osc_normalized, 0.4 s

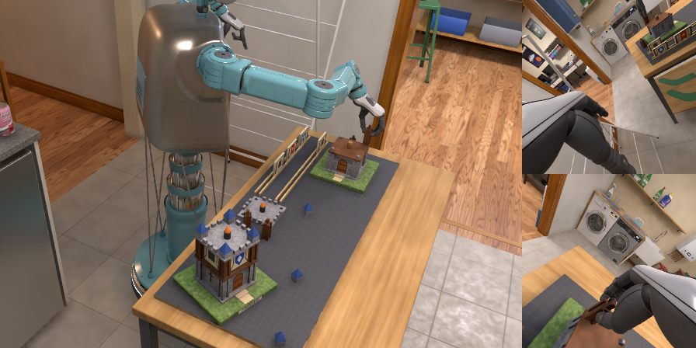R 582 -282 174, 3 1 -100, 68 -73 1, 16, tips 15 31 124, 23 61 125, 6 62 125. L 288 392 234, 0 0 -100, -92 39 0, 64, tips 15 8 124, 15 -100 126, 6 -43 74. Base. Camera -339 -1626 1059, 30 76 -57, 94 -32 7

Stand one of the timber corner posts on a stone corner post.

[-0.001, 0.001, -0.052, 0.000, 0.000, 0.000, 0.98, 0.000, 0.000, 0.000, 0.000, 0.000, 0.000, 0.000, 0.000, 0.000, 0.000, 0.000, 0.000, 0.000, 0.000, 0.000, -0.34, 0.000, 0.000, 0.000, 0.000, 0.000, 0.000, 0.000, 0.000, 0.000, 0.000, 0.000, 0.000]
